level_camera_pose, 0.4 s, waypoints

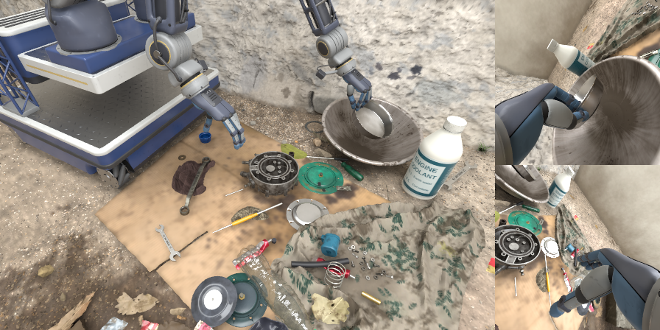R -67 400 545, 0 100 0, 87 0 -49, 81, tips 13 -10 103, 18 89 104, 3 90 105, -11 90 102. L 344 490 808, 11 99 -2, -75 10 65, 0, tips 14 -35 104, 18 -44 106, 3 -43 105, -10 -48 101. Camera 657, -2 68 74, 100 2 0
R483600386500600500587500451081t500500500i500500500m500500500r500500500 L586623452511599498425510565000t500500500i500500500m500500500r500500500

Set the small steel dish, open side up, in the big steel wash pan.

L591629449512599499425510565000t503466478i497527485m501512492r501502499
